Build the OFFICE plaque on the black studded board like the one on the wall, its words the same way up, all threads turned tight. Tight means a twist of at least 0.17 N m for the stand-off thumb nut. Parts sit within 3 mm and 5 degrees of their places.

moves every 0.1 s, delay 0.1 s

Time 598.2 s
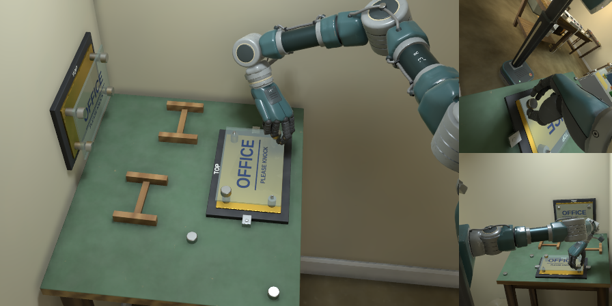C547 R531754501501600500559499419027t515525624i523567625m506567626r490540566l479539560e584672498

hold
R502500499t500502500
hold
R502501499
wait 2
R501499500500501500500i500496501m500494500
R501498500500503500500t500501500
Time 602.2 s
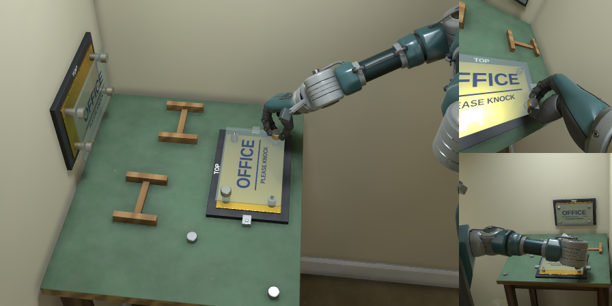C547 R531754502499600499437501578016t515530624i525561626m506561626r490543556l478542551e624675496

R502500499500561498500
R502499499500561498500e434490504
R502499499500561498500t501514496m500492497
R502499498501561499500t500511497i498492497m500495498
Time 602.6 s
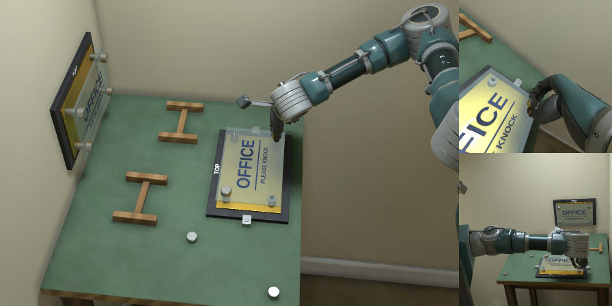C547 R531754502499600499517501598016t515529624i525560625m506560625r490543556l478542551e602676499

R502499498500559499500i498493498
R501498498500541499500
R501498498500518500500
R502499498500504500500m500494498
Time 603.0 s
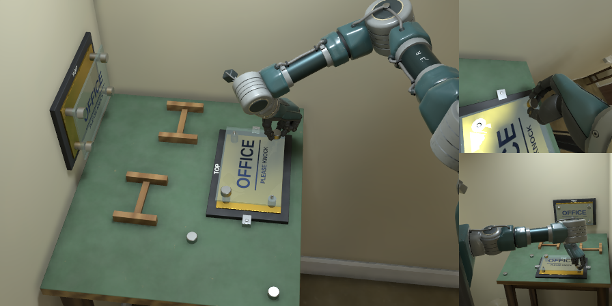C547 R531754502501600501581499559017t514528624i524560625m506560625r490543556l478542551e585672498

Rt502512497i498492497
Rt502514496i498491497m500493497
Rt501513497i498492498m500494498
R501498499500497501500t500505499i499497499m500498499
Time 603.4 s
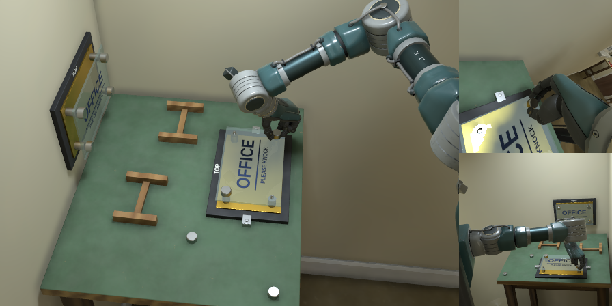C547 R531754502501600501583499556017t515528624i524560625m506560625r490543556l478542551e584672498

R501498499500494501500t500499500i500501500m500501500
R501499499500477500500t500499500m500501500
R501499499500456500500t500498500i500502500m500502500
R501499500500442501500t499498500i500502500m500502500
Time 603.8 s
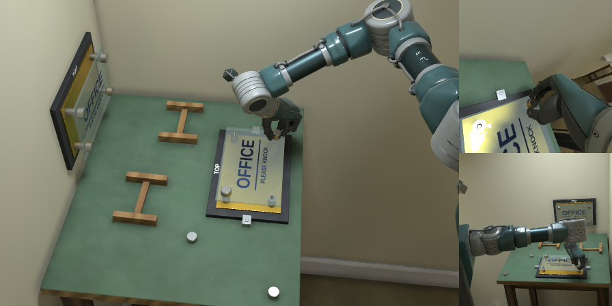C547 R531754502500600501575499566020t515527624i524562626m506562626r490543556l478542551e586672498

R501499500500439501500t499497500i500503500m500504500
R501499499500439500500t500498500
R501499499500439500500t500501500i500503500m500504500r500498503l500498504e556498497
R501499499500439501500r500499503l500499503
